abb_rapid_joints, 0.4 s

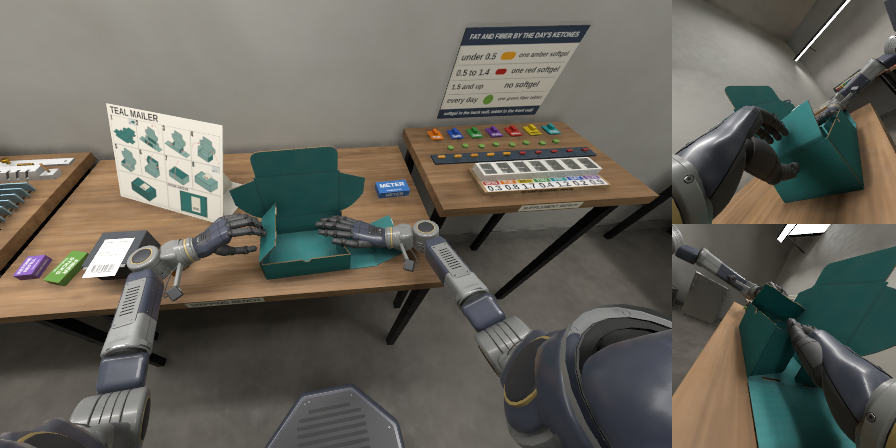R joints 50 33 -65 61 112 -69 -88, 506 -92 11, 8 66 -74, 33 68 65, 27, tips 49 106 74, 26 141 100, 4 154 102, -17 145 97, -40 123 85. L joints 48 32 -47 62 116 -82 -95, 518 131 96, 22 -80 -56, -15 54 -83, 46, tips 15 -16 125, 21 -78 126, 4 -77 125, -12 -78 122, -27 -79 109. Torso joints 566. Base. Head -9 50. Camera 107 -12 623, 63 -10 -77, -16 -99 0
T_ROB_R: MoveAbsJ [49.8,33.4,-64.6,61.1,112.4,-68.5,-88.3], vmax, fine, tool0;
T_ROB_R: g_MoveTo 26.7;
T_ROB_R: Set_thumb [49.4,105.5,74.1];
T_ROB_R: Set_index [26.3,140.9,100.2];
T_ROB_R: Set_middle [4.3,153.6,102.0];
T_ROB_R: Set_ring [-17.3,144.5,97.3];
T_ROB_R: Set_little [-40.1,122.8,85.0];
T_ROB_L: MoveAbsJ [47.6,32.3,-47.0,61.6,116.4,-82.1,-95.3], vmax, fine, tool0;
T_ROB_L: g_MoveTo 46.0;
T_ROB_L: Set_thumb [15.2,-16.4,124.6];
T_ROB_L: Set_index [20.8,-77.6,125.9];
T_ROB_L: Set_middle [4.3,-77.3,125.0];
T_ROB_L: Set_ring [-12.2,-77.8,121.6];
T_ROB_L: Set_little [-27.2,-79.5,109.0];
Set_torso [566.1];
Set_base [0.0,0.0,0.0];
Set_head [-9.2,50.2];

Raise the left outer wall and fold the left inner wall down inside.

T_ROB_R: MoveAbsJ [49.3,33.5,-64.8,59.9,112.3,-68.5,-87.8], vmax, fine, tool0;
T_ROB_R: g_MoveTo 27.1;
T_ROB_R: Set_thumb [49.3,105.0,75.1];
T_ROB_R: Set_index [26.5,143.3,97.0];
T_ROB_R: Set_middle [4.0,152.9,101.6];
T_ROB_R: Set_little [-41.7,119.3,88.7];
T_ROB_L: MoveAbsJ [41.8,38.8,-48.3,56.9,115.7,-84.4,-94.4], vmax, fine, tool0;
T_ROB_L: g_MoveTo 46.4;
T_ROB_L: Set_thumb [15.4,-17.0,124.1];
T_ROB_L: Set_index [20.8,-77.7,124.9];
T_ROB_L: Set_middle [4.3,-76.6,125.1];
T_ROB_L: Set_ring [-12.2,-78.4,121.6];
T_ROB_L: Set_little [-27.2,-80.0,109.0];
